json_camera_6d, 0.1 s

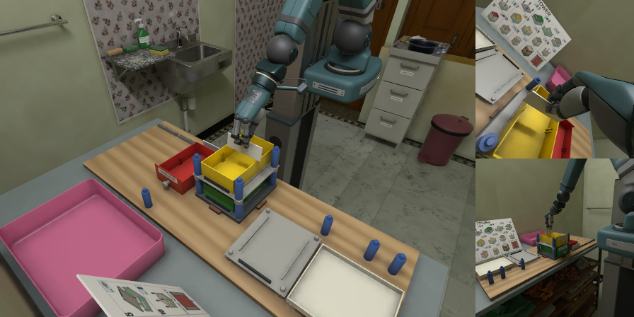R 19 -46 739, -13 78 61, -64 40 -66, 0, tips 15 40 125, 25 52 126, 7 54 125. Base. Camera 1486, 2 -78 -63
{"arm": {"position": [0.019, -0.046, 0.739], "rotation": [0.760, 0.474, -0.445, -0.637, 0.402, -0.658], "gripper": 0.000, "thumb": [0.015, 0.040, 0.125], "index": [0.025, 0.052, 0.126], "middle": [0.007, 0.054, 0.125]}, "base": [0.000, 0.000, 0.000]}

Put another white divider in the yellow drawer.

{"arm": {"position": [0.004, -0.050, 0.752], "rotation": [0.736, 0.493, -0.464, -0.663, 0.385, -0.642], "gripper": 0.000, "thumb": [0.018, 0.058, 0.117], "index": [0.022, 0.042, 0.122], "middle": [0.006, 0.046, 0.121]}, "base": [0.000, 0.000, 0.000]}
